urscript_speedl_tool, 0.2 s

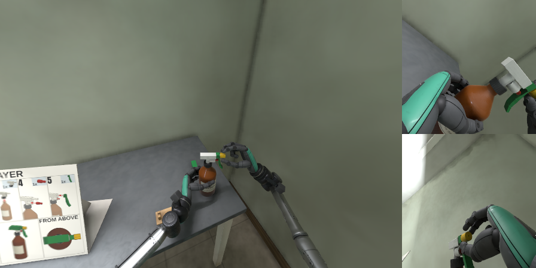R 90 365 388, -100 -5 -2, 3 -86 51, 22, tips 14 28 124, 24 65 125, 6 65 125, -10 40 66, -21 39 60. L 21 477 388, 85 8 52, 52 0 -86, 66, tips 15 -4 125, 21 -85 125, 4 -85 125, -12 -86 122, -27 -82 109. Base. Camera 1444, 0 56 83, 100 0 0

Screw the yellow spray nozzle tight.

speedl(in_tool([0.000, 0.002, 0.003, 0.00, 0.01, -0.05]), a=5) # right
rq_move(198) # right
set_thumb([0.000, 0.000, 0.000]) # right
set_index([0.000, 0.000, 0.000]) # right
set_middle([0.000, 0.000, 0.000]) # right
set_ring([0.000, 0.000, 0.000]) # right
set_little([0.000, 0.000, 0.000]) # right
speedl(in_tool([0.000, 0.000, 0.000, 0.00, 0.00, 0.00]), a=5) # left
rq_move(119) # left
set_thumb([0.000, 0.000, 0.000]) # left
set_index([0.000, 0.000, 0.000]) # left
set_middle([0.000, 0.000, 0.000]) # left
set_ring([0.000, 0.000, 0.000]) # left
set_little([0.000, 0.000, 0.000]) # left
set_base([0.000, 0.000, 0.00])
